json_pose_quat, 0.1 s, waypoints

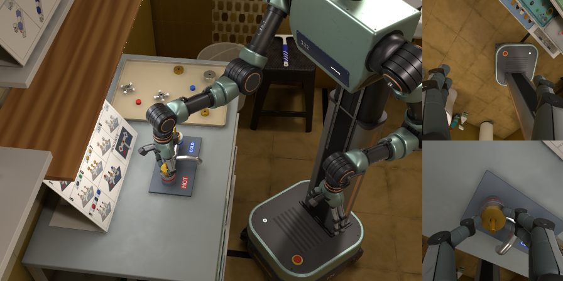R 590 -146 939, 1 0 -100, -9 -100 0, 31, tips 0 -25 144, 12 22 146, -12 24 147. L 243 250 896, -1 -2 -100, -7 -100 2, 126, tips 0 75 145, 12 -74 147, -12 -74 147. Base. Camera 996 778 2244, -34 -55 -76, -84 54 -1
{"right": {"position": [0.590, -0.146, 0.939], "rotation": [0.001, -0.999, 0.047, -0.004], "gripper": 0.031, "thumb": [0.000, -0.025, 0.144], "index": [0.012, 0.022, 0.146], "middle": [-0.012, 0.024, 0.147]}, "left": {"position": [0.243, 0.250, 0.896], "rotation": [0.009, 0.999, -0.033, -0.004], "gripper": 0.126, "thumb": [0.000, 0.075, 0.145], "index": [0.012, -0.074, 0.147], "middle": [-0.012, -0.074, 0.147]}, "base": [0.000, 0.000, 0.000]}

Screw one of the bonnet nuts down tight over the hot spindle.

{"right": {"position": [0.587, -0.147, 0.937], "rotation": [0.000, -0.883, 0.470, -0.001], "gripper": 0.017, "thumb": [0.000, -0.005, 0.137], "index": [0.012, 0.006, 0.141], "middle": [-0.012, 0.009, 0.143]}, "left": {"rotation": [0.005, 1.000, -0.030, -0.003]}, "base": [-0.001, -0.001, 0.000]}
